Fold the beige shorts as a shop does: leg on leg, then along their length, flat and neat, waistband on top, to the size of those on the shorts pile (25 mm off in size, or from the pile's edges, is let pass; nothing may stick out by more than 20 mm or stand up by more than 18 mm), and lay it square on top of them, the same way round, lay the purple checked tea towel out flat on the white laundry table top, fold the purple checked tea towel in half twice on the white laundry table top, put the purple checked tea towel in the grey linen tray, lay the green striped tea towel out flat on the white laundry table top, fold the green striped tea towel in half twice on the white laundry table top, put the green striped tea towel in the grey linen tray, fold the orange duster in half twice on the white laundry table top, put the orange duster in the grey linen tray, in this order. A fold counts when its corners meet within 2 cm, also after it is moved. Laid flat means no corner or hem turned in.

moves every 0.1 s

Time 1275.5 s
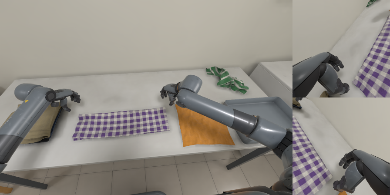C549 R531639368500600501452500587050t517514623i527579624m506580624r484580621e606588281 L399639361500600500467500406049t516486623i527420624m506420624r484420621e389597249 E493549

R513492492500489500500t500499500i500501500r500501500 L491492497500511499500t500501500
R512495493500490500500 L492495497500510499500
R510497494499492499500 L493498498500508500500
R508499495499494499500 L495499499500506500500
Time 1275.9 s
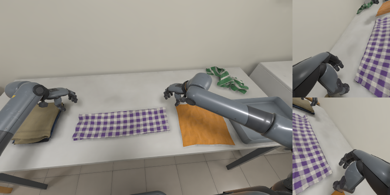C549 R536637364501600500439500579051t517513623i527580624m506580624r484581621e612582279 L396637360500600501453501412051t516487623i527420624m506419625r484419621e387594251 E493549

R505499497500497500500 L496499499499504500500
hold
L500500500500500500500
hold
hold
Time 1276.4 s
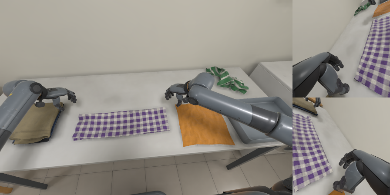C549 R538637364500600500436500577051t517513623i527580624m506580624r484581621e613580278 L395636359500600500450500414051t516487623i527420624m506419625r484419621e386593251 E493549

hold
R495501495500496500500i500501500m500501500 L506501501500503500500i500499500r500499500
R489502489500493500500t500499500 L513502503500507500500t501501500
R483504484500490500500 L520504505500510500500
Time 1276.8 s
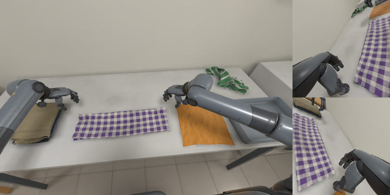C549 R534637361501600500431500572052t517513624i527581624m506581624r484581621e613581278 L399637360500600500444500417052t517487623i527419624m506419625r484419621e387593253 E493549

R478506479500486500500r500501500 L526505506500513500500m500499500
R475506478500485500500 L528506505500515500500t500501500
R474506479500485500500 L529506505500515500500i500499500r500499500
R473506480499485500500 L528507505500515500500
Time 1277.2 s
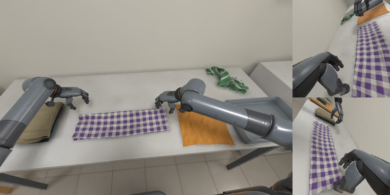C549 R523640351501600501416500555052t517512624i527581624m506581624r484582621e611582279 L411640363500600500427500432053t517488623i527419624m506418625r484418621e390594259 E493549

R472508481499485500500t500499500i500501500m500501500 L529508505500515500500
R472508484500486501500 L529508504500514500500
R471508485500485501500r500501500 L530508504500514499500t500501500m500499500
R470508487499485500500 L530508504500515499500
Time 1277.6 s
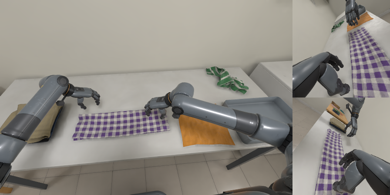C549 R510643344500600500406500534054t516512624i527582624m506582624r484582621e606585284 L424644364500600500413500450054t517488623i527418624m506418625r484418621e395595266 E493549

R469509489500486500500 L530509503500515500500
R468509491500487500500 L531509503500514500500
R466509492500487500500 L532509503500512500500
R462509492500489501500 L534509502500511500500
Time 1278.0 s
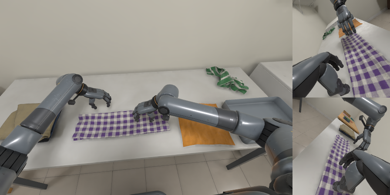C549 R498647340500600500401500516054t516511624i527582624m506582624r484582621e597590291 L437647365500600500406500467054t517489623i527418624m506417625r484418621e401596273 E493549

R460510493500491501500 L535509501500509499500
R457510494500491500500 L537509500500508499500
R457511494500492500500 L536510500500509499500
R460513494500492501500 L534512500500509499500
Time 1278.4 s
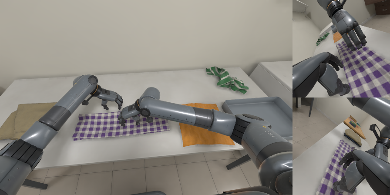C549 R477653337500600499400500501054t516511624i527582624m506582624r484582621e582594298 L454652366501600500402501482054t517489623i527418624m506417625r484418621e409597278 E493549

R466514496500492501500 L530513500501508500500
R475516497500493500500 L523516500501507500500
R485517498501495500500 L514516500500505499500
R491516499 L508516500
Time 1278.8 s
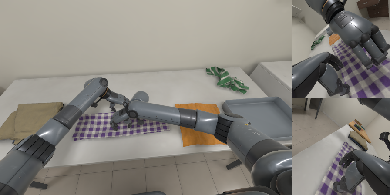C549 R467660336500600500400500492054t516511624i527582624m506582624r484582621e570597301 L463659365502600500400502492054t517489623i527418624m506417625r484418621e416598282 E493549

R496514500 L504514500
R499508500 L502508500
hold
hold
hold
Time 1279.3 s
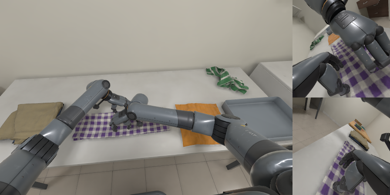C549 R466663336500600500400500492054t516511624i527582624m506582624r484582621e568598300 L464662366502600500400502491054t517489623i527418624m506417625r484418621e418599282 E493549

R500502499 L500501499
R500504499 L501503499
R500505498 L501505498
R501507498 L502506498500501501500
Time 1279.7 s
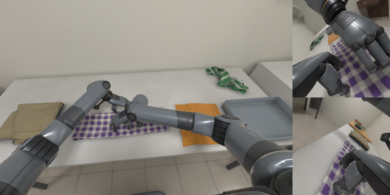C549 R466664336500600500400500492054t516511624i527582624m506582624r484582621e568598300 L464663365502600500400502491054t517489623i527418624m506417625r484418621e418599282 E493549

R501507498 L502506498
R501506498 L501505498
R500504499500500501500 L501504498
R500503499 L501503499
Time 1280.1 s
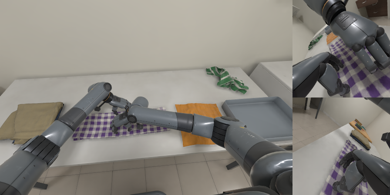C549 R466667335499600500400499492054t516511624i527582624m506582624r484582621e568600299 L465666364501600500400501492054t517489623i527418624m506417625r484418621e419600282 E493549

hold
hold
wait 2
R500500500
R500502500 L500501500
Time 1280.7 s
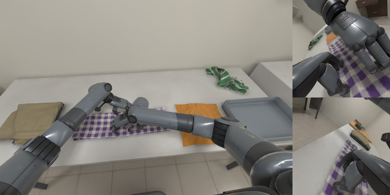C549 R466667335499600500400499492054t516511624i527582624m506582624r484582621e568600299 L465666364501600500400501492054t517489623i527418624m506417625r484418621e419600282 E493549

R500503500 L500503500
R500504500 L500504500
R500504500 L500504499
R500504500 L500504499
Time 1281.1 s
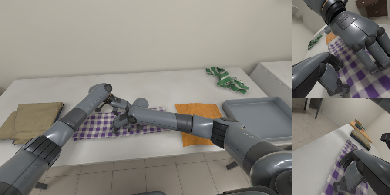C549 R466669335499600500400499492055t516511623i527582624m506582624r484582621e567600299 L465668364501600500400501492054t517489623i527418624m506417625r484418621e420600282 E493549

R501505500 L500504500
L500505501
Li500499500
Rt501501500 L499504500i500498501
hold
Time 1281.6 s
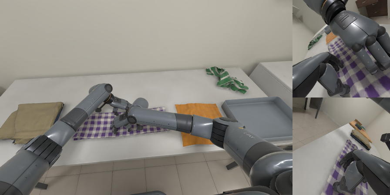C549 R466669335499600500400499492055t516511623i527582624m506582624r484582621e567600299 L465668365502600500400502492055t517489623i527419624m506418624r484418621e420600283 E493549

Ri500501501
L499505500
hold
hold
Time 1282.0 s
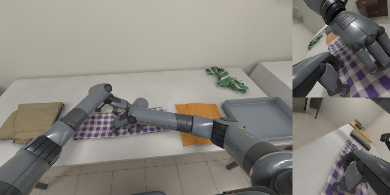C549 R466669335499600500400499492054t516511623i527582625m506582624r484582621e567600299 L465668365502600500400502492054t517489623i527419625m506418624r484418621e420600283 E493549

Rt501501501i500502500 Li500497500
Rt502501501 Lt500499500
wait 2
Li500497500
R501505500499500499500 L500504500t499499501
hold
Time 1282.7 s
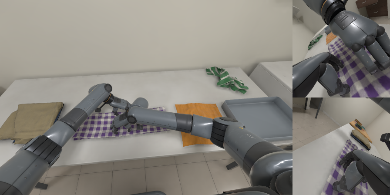C549 R466668335500600500400500492054t517511624i527582625m506582624r484582621e567600300 L465668365502600500400502492055t517489624i527418625m506417624r484418621e420600283 E493549

hold
R501504500500500500500
L499505501
Rt501500499
Ri500501499
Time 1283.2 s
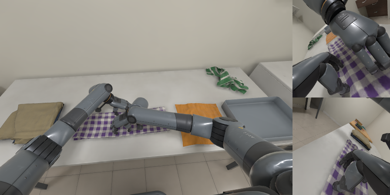C549 R466668335500600500400500491054t517511624i527583625m506582624r484582621e567600300 L465668365501600500400501492055t517488624i527417625m506417625r484418621e420600283 E493549

Lt500501499i500499500r500501500
L500500501t500497499i500502500m500501500r500505500
L499499500t500495499i500503500m500502500
L500499500t500496500i500504500r500505500
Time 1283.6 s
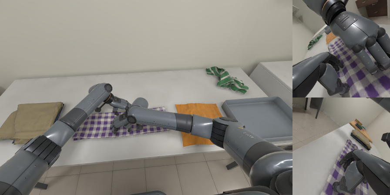C549 R466669335500600500400500491055t517511623i527583624m506582624r484582621e567600299 L465667364501600500400501492050t517486623i527419625m506418625r485422621e420600282 E493549

Ri500501501 L503499500m500503500r500504500
L504500501i500502500m500503500r500504500
Rt500501501i500500501m500501501 L503502501i500502500
R501504500 L501504501m500502500r500503500
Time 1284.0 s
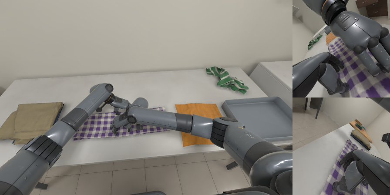C549 R466669335499600500400499491055t517511623i527582625m506582625r484582621e567600299 L466668365501600500400501492046t517485624i526422625m506422625r485426621e420600283 E493549

hold
L499502500i500501500m500501500r500502500
hold
hold
Rm500501500 Lm500501500
L499503500
Rt500499500 L499504500
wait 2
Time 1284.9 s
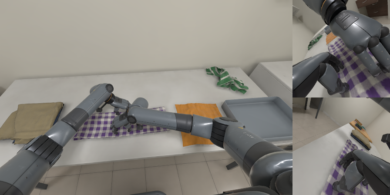C549 R466668335499600500400500492054t517511624i527582625m506582625r484582621e567600299 L467668365501600500400501492046t517485624i526423625m506423624r485428621e421600283 E493549

hold
R501505500 L498505500
hold
Ri500501499
Rt500500499
Rm500501499
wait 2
L499504500
R500505500t500500501i500499501m500500501
Lr500501500
R501505500
hold
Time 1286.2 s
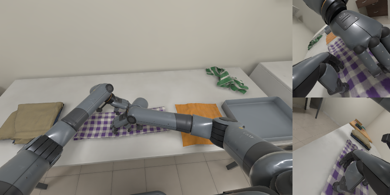C549 R466669335499600500400499492055t517511624i527582625m506582625r484582621e567600300 L467668365501600501400501492045t516485624i526423625m506423624r485429621e421600283 E493549

L499505500
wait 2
Rt500502500i500499500m500499500r500495500 Lr500499500
Rt500506500i500496500m500498500r501494500 Lt500501500i500499500m500498500r500495500
Rt501509500i500495500m500497500 L498504500t500502500i500497500m500497500r499491500
R501505501 Lt500503500i500496500m500496500r499491500
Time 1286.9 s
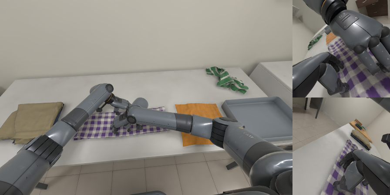C549 R466668335499600500400500492049t517514624i527580625m506580625r485577621e567600300 L466668365501600500400501492047t516485624i526422625m506421624r485423621e421600283 E493549

Ri500496500m500498500r500497500 Lm500496500
Ri500497500m500498500r500496500 Li500496500
Rt500502500i500497500m500498500 Lt501504500
R501505500m500498500r500497500 L499505500
Rt500501500r500499500 Lt501503500i500499500m500500501r500501500
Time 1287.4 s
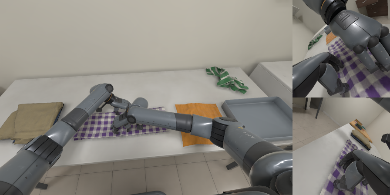C549 R466668335500600500400500492044t517517624i526578625m506578625r485573621e567600300 L466668365501600500400501492049t517485623i527420624m506419624r484419621e421600283 E493549

Rt500499500i500500499m500501500r500503500
Rt500498500i500502500r499506500
Rt500497500m500502500r499507500 L499504500i500499501
Ri500502501
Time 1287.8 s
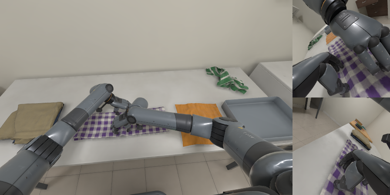C549 R466669335500600500400500492045t517517624i526578624m506579625r485578621e567600300 L466668365502600501400502492049t517486623i527421624m506420625r484420621e421600283 E493549

Rt500496500i500502500 L499505500
Rt500498500i500501500m500499500r500499500 Lt500498500i500501500m500501500r500505500
Lt500493500i500503500m500502500r501506500
L499504500t500489499i500506499m500503499
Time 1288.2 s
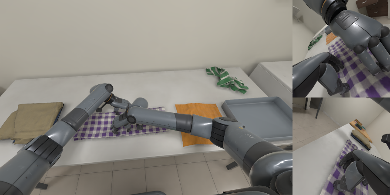C549 R466669335500600500400500492047t516515623i526578624m506579624r485579621e567600300 L466668365502600500400502492046t517484623i526422625m506421625r485425621e421600283 E493549

Lr500503500
Rt500502500i500499500r500495500 Lt500489499i499507499m500504500r500503500
R502505501500500500500t501507500i500497500m500498500r501494500 L499505500t500494500r500504500
Rt501512499i500494500m500497500 Lt500498500i500503500m500503500
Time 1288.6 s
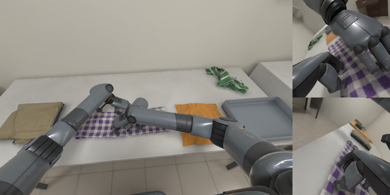C549 R466669335499600500400499492044t517517624i526577624m506578624r485574621e567600300 L467668365502600500400502492031t517474623i526428624m506425624r485429621e421600283 E493549

Rt501512498i500494499m500497499 Li500502500m500503500r500504500
Rt501513498i499492499m500495499r500497500 Lt500502500m500502500r500502500
Rt501507499r500496500 Lt500504501i500499501m500500501r500499500
Rt500503500i500496500 Lt500505501r500496500
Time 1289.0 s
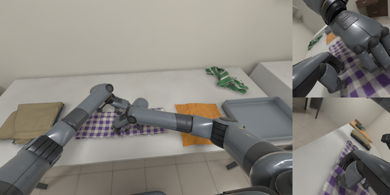C549 R466669335499600500400499491025t517529622i526570624m506572624r485570621e567600299 L467668365502600500400502492031t517476623i526428624m506427624r485430621e421600283 E493549

Rm500498500r500496500 Lt500505501r500496500
R501505500t500499501 Lt500502500i500500501m500501500r500499500
Rt500498501m500499501 L498504500t500502500m500502500
Rt500497501i500500501m500499501r500498500
L498505501t500501501i500500499
Rt500497501 Lt500499500i500503499r500504500
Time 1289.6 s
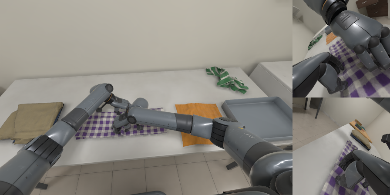C549 R466669335499600501400499492025t517528623i525568624m506571624r486566621e567600299 L467668365502600500400502492034t517478623i526428625m506428624r485428621e421600283 E493549

Rt500496501r500502500 Lt500495500i500505499m500501500r501507500
Rt500496501i500502500r500504500 Lt501491498i499507499m500502499
Rt500495501r500505500 L499504500t501491498
Rt500497501i500501501m500498500r500502500 Lt501489498i499507499m500504499r500502500
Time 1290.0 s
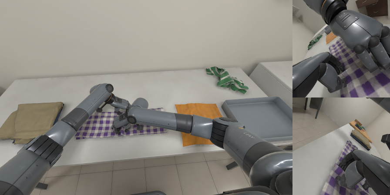C549 R466669335499600500400499492025t517528623i526569624m506570624r485570621e567600299 L467668365502600500400502492022t518471622i525434624m506430624r486435621e421600283 E493549

Rt500496501 L499504500
Rt500498501i500502501m500500501r500497500 L499504500500500500500t500491498i499506499m500504500r500502500
R502506501499500500500t500505500i500499500m500499500r501494500 Lt500494499i500505499m500503500r500503500
Rt501510498i500496499m500497499 Lt500498500i500503500r500503500
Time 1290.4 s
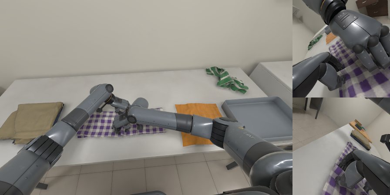C549 R466668335499600500400499491024t517528623i525568625m506569625r486566621e567600299 L466668365502600501400502492008t518462621i525440623m506435623r486437621e421601283 E493549

R502505500i500495499 L498504501t500503502i500501501r500503500
R501505500t501505498i500496499r500498500 L498505501t500505502i500499501m500501501r500503500
Rt500499500i500499500m500499500r500498500 Lt500505501
R501505501t500499500 L498505500i500498501m500500501r500501500
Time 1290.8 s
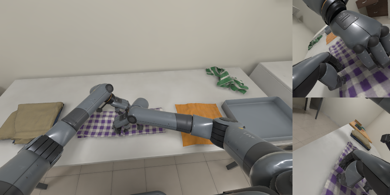C549 R466669335498600500400498491014t517535622i525564624m506566624r486563621e567600299 L467668365502600501400502492011t518465622i525441623m506436624r486441621e421600283 E493549

Lt499505501i500496501r500498500
L498504500t499506502i501494502m500498501r499494500
Lr499494500
R501506501t500504500i500498500m500499500 L499505500t500503501i500496501m500500501r500497500
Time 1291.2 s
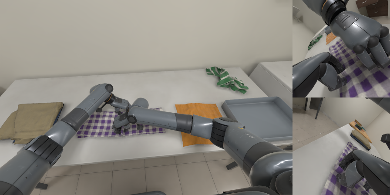C549 R466669335498600500400498491014t517535621i525564624m506566624r486562621e567600299 L466668365502600501400502492016t517469623i525438624m506435624r486435621e421600283 E493549

Rt501507499i500496500m500498500 Lt500502501i500496501
R502505501t501512496i499493498m500496499 Lt500500501i500499500r500504500
Rt501511496i499493498m500496499r500498500 L499505500t500496500i500502500r501506500
Rt501507498 Lt501491498i500504499m500502499
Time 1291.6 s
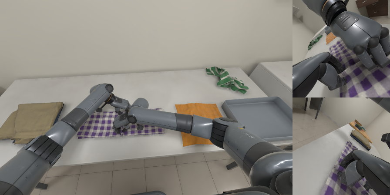C549 R466669335498600500400498491003t518542620i525560623m506562623r486562621e567600299 L466668365502600501400502492016t517469624i525438624m506436625r486438621e421600283 E493549

R501505500t500503500i500498500r500498500 L499505500t501492498i500504499r500504500
Rt501505499i500496500m500498500 Lt501493498i500504499m500503499
Rm500497500r500498500 Lr500502500
R502506501t501509497i500494499m500496500 Lt501492498i500505499m500503500
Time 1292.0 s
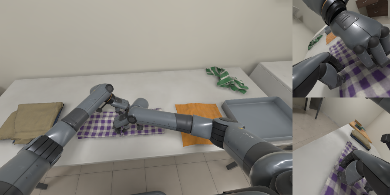C549 R466669335498600500400498491002t518542621i525559623m506561624r486560621e567600299 L466668365502600501400502492006t518462622i525442623m506438624r486442621e421600283 E493549

R502506501m500496499r500498500 Lt501489496i499507498m500503499
R502506501500500499500t501513495i499492497m500495498r500498500 Lt501485494i499509497m500504499r500501500
R502505501 Li499509497m500504499r500501500
Rt502517493i499489496m500494498 Lt502483493i499512496m500505499
Rt502518492i499488496 L498505500t502482492r500501500
Rm500493498r500499499 Lt503480491i499513495m500505498r500501500
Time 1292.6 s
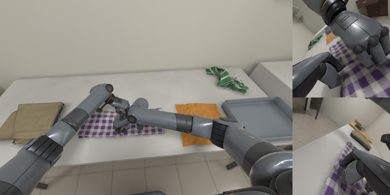C549 R466669335498600500400498491001t517542621i525560623m506561624r486558622e567600299 L467668365502600501400502492001t517460621i524442624m506441623r487444621e421601283 E493549

Rt503519491i499487495r500498499 Lt503479491i499514495m500505498
R501506500m500493497 Lr500501500
Rm500493497
L499505500t503479490i499515494m500506498r500501500
Lr500501500
Lt503478490
hold
R502505501
Lr500501500
Ri499486495
R501503500 L498502501
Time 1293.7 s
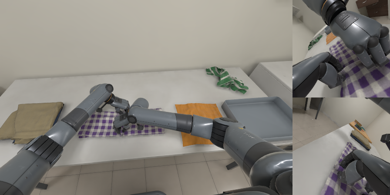C549 R466669335498600500400498491001t518542621i525560623m506560624r486557621e567600299 L467668365502600501400502492001t517459622i524442624m506442623r487446621e421601283 E493549

R501498500 L498497501
R501490500500500498500 L498490501500500501500
R501481500500501498500r500498500 L498482500500499502500i499516494
R500477500 L499477499
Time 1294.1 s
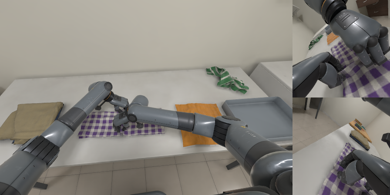C549 R467664335500600500400500492001t518542621i525560624m506560624r487557621e569599299 L466664364500600500400500492001t517459622i524442624m506442623r487447621e419600281 E493549

R500476499500500499500t503520491 L500475500
R500476500m500493497 L500476501m500506498
R500477500 L500477501t503477490
R500477500 L500477500
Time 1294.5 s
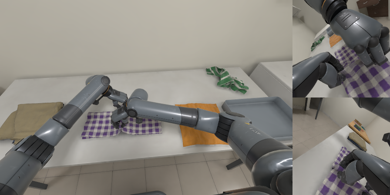C549 R467653335501600500400501492001t518542621i525560624m506560624r487557621e570596301 L466652365500600500400500491001t517459622i524443624m506442624r487447621e415598281 E493549

R500477500m500492497 L500477500
R500477499 L500477500m500507497r500501500
R500477499i499485495 L500477500t503477489i499517493
R500477500 L500477500
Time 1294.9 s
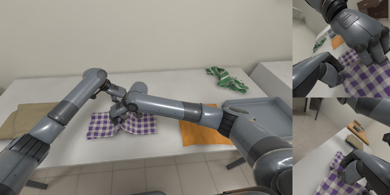C549 R467642335501600500400501492001t517542621i525560624m506560624r487556621e572593303 L466642365500600500400500492000t517459622i524442624m506442624r487447621e413596282 E493549

R500476500 L501476500
R500477500t503521490r500498500 L500476500
R500477500i499485494 L500477500
R500477500 L500477500
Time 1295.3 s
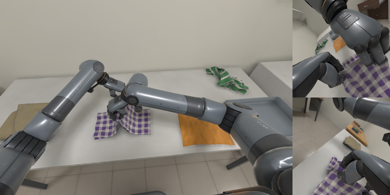C549 R467632335501600500400501492001t517542621i525560624m506559624r487556622e573589306 L466631365500600500400500492000t517459622i524442624m506442624r487448621e411594283 E493549

R500476499 L500477500
R500476500 L500477500
R499477499 L499477500
R498477500 L499476500
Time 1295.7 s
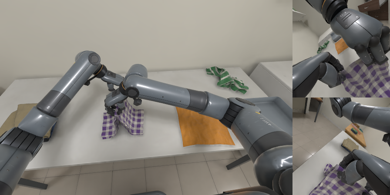C549 R466622335501600500400501492001t517542621i525560624m506559624r487556622e573586308 L465621365500600500400500492000t517459622i524442624m506442624r487448621e410591285 E493549

R498477500 L498476500
R498477499 L498477500
R497477499 L497477500
R496477499 L496477500
